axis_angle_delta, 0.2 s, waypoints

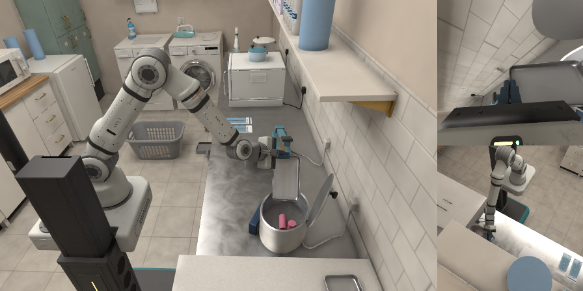R 179 -657 263, 43 -78 -45, -67 6 -74, 2. Camera -679 -495 918, 81 8 -58, 6 -100 -6

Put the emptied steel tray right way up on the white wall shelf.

position: 0.0 0.1 0.4; rotation: -0.33 0.94 0.00 0.3; gripper: 0.0
